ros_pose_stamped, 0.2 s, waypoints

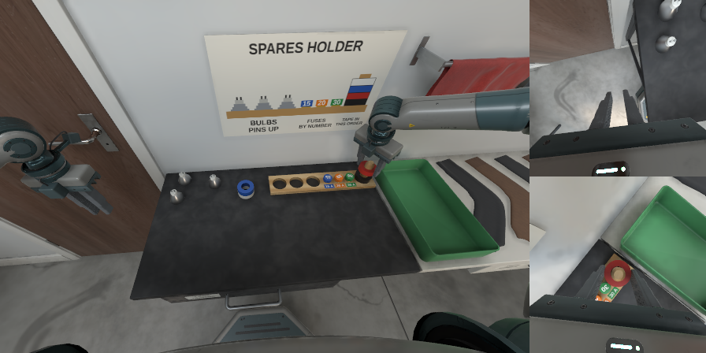R 601 -412 884, 16 -26 -95, -86 -51 0, 59. L 467 445 913, 1 -1 -100, -4 -100 1, 26. Base. Head -4 50. Camera 132 -5 1423, 64 -4 -77, -7 -100 0
right_pose: {position: {x: 0.6008, y: -0.4123, z: 0.8838}, orientation: {x: 0.859, y: -0.487, z: 0.136, w: 0.077}}
right_gripper: {position: 0.0592}
left_pose: {position: {x: 0.4668, y: 0.4449, z: 0.9134}, orientation: {x: 1.000, y: -0.020, z: 0.006, w: 0.006}}
left_gripper: {position: 0.0257}
base: {forward: 0.0000, left: 0.0000, turn_left: 0.000}
head: {pan: -0.069, tilt: 0.871}

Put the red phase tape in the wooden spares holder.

right_pose: {position: {x: 0.6008, y: -0.4123, z: 0.8778}, orientation: {x: 0.860, y: -0.486, z: 0.133, w: 0.076}}
right_gripper: {position: 0.0560}
left_pose: {position: {x: 0.4669, y: 0.4449, z: 0.9129}, orientation: {x: 1.000, y: -0.026, z: 0.004, w: 0.004}}
base: {forward: 0.0007, left: 0.0001, turn_left: 0.000}
head: {pan: -0.065, tilt: 0.862}
